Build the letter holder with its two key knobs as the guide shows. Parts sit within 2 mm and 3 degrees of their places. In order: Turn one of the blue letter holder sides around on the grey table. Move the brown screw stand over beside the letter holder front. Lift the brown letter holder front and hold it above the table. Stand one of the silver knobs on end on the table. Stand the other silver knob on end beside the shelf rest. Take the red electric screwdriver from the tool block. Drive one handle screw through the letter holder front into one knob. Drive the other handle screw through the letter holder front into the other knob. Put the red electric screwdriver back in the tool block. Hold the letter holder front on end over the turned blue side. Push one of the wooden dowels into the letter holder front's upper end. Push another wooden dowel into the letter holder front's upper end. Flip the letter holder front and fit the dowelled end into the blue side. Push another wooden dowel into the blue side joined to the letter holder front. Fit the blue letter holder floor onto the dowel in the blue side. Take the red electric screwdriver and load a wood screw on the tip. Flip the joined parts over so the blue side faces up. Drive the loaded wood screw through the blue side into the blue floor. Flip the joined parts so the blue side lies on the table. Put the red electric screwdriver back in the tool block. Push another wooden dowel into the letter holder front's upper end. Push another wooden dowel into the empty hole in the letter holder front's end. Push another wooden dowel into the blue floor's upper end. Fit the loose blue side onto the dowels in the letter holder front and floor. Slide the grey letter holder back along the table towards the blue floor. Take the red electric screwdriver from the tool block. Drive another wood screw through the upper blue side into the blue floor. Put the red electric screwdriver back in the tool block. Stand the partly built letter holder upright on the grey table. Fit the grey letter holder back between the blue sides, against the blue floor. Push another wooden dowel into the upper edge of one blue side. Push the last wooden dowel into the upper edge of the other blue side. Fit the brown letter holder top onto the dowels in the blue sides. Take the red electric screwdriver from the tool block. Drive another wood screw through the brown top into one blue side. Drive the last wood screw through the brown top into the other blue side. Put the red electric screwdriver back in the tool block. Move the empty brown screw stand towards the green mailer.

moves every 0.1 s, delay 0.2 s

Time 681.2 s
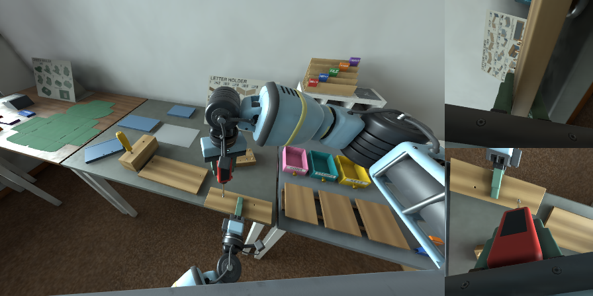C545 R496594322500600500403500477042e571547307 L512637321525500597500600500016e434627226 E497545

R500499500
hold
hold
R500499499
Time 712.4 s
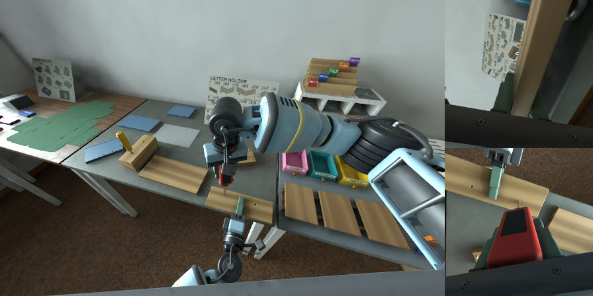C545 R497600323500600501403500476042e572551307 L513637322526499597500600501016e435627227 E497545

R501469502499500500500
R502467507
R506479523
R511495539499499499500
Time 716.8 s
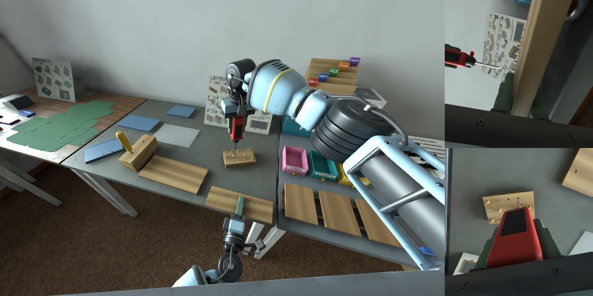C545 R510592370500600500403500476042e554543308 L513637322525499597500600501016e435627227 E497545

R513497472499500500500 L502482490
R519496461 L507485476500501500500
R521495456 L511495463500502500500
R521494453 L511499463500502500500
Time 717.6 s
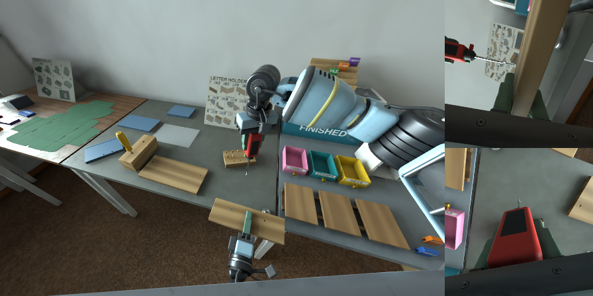C545 R522589342500600500403500476042e584545304 L518632305528500596500600500016e435627216 E497545

R522492451499501500500
R522493451e532496481
R522493452e531495480
R518493459e524496483
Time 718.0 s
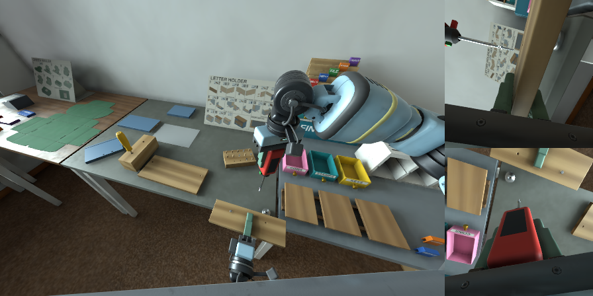C545 R531587322500600500403500477042e600546296 L518633304529500596500600500016e435627215 E497545

R514495468e517498487
R508497482e510498492
hold
hold
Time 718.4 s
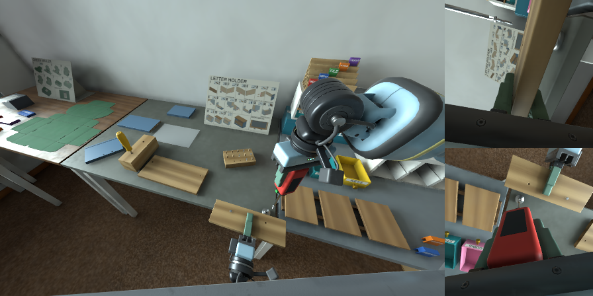C545 R538584306500600499403500477042e611544289 L518632304528500596500600500016e435627215 E497545

R500499500
L500500500
L503501507
L507503515500499501500
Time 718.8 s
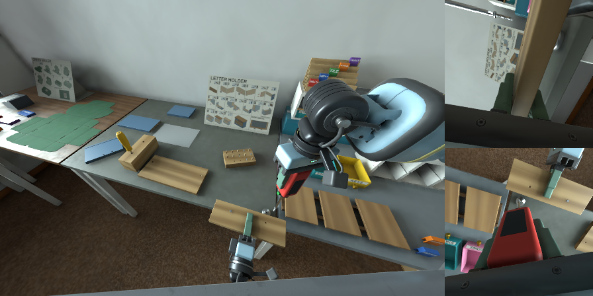C545 R539584305500600499403500477042e612544288 L518633304528500596500600500016e435627215 E497545

L511504523500498501500
L513505526501497500500
L510506522
L506507515500499500500
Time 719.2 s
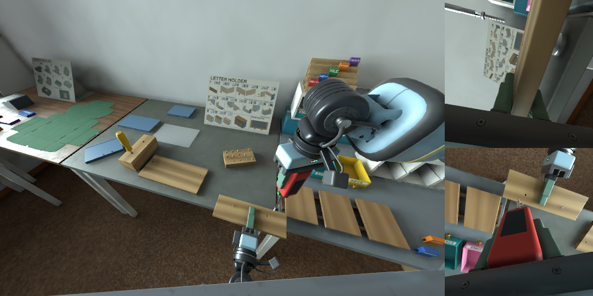C545 R539584305500600499403500477042e612544288 L523634313526499597500600501016e442627222 E497545

L502505508
hold
hold
L500499500
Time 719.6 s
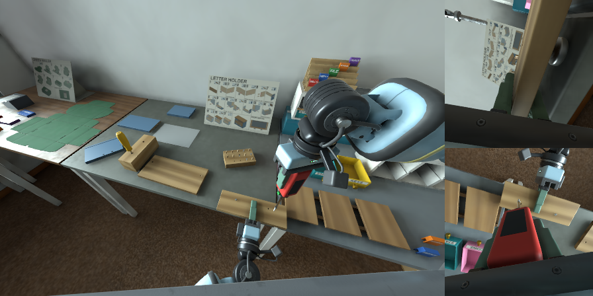C545 R539584305500600499403500477042e612544288 L524637317525499597500600501016e445626226 E497545

hold
L500500500
L500502500
L500503500
L500503500
L500503500
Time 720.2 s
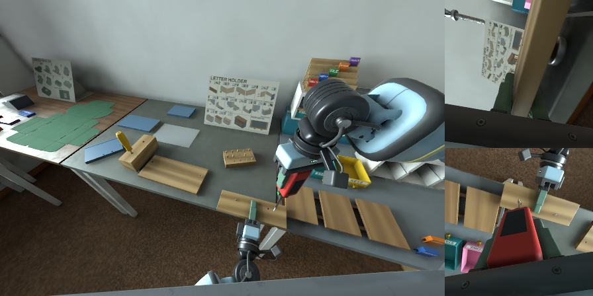C545 R539584305500600499403500477042e612544288 L524637318525499597500600501016e445626226 E497545

L500500500
hold
hold
hold
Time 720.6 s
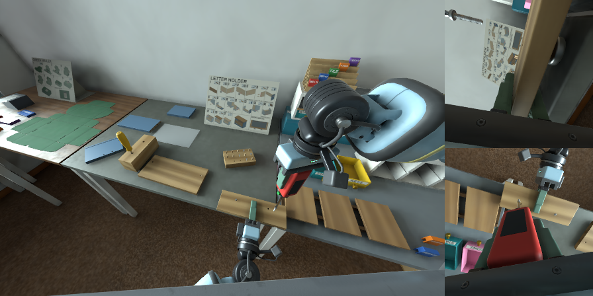C545 R539584305500600499403500477042e612544288 L524637318525499597500600501016e445626226 E497545

hold
hold
R498507507
R496514513501500500500
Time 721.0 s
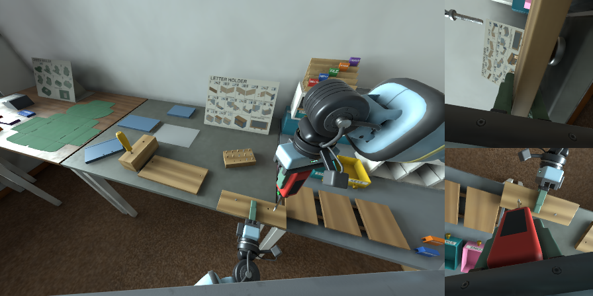C545 R539584305500600499403500477042e612544288 L524637318525499597500600501016e445626226 E497545

R495518513
R497516509
R498510504
hold
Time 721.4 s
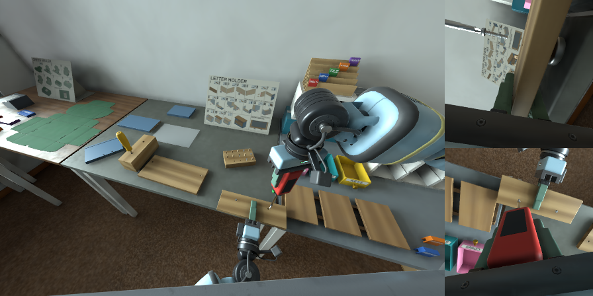C545 R537591310500600500403500477042e610546289 L524637318525499597500600501016e445626226 E497545

hold
hold
R501500500
R501502500
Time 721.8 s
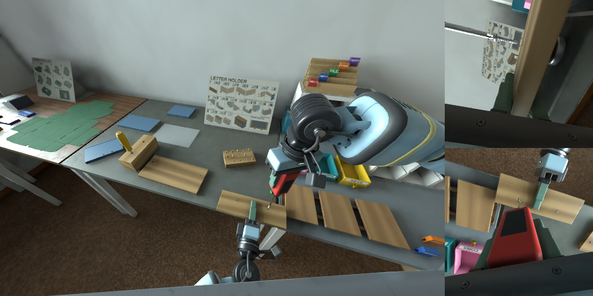C545 R537592310500600500403500477042e610548290 L524637318525499597500600501016e445626226 E497545

R500504501
R500505501
R500505500
R500499500
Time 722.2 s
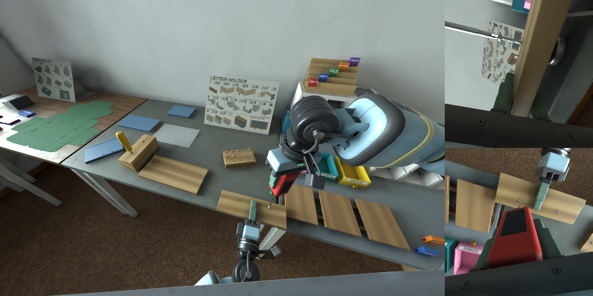C545 R537594311500600500403500477042e610549289 L524637318525499597500600501016e445626226 E497545

hold
hold
R500499499
hold
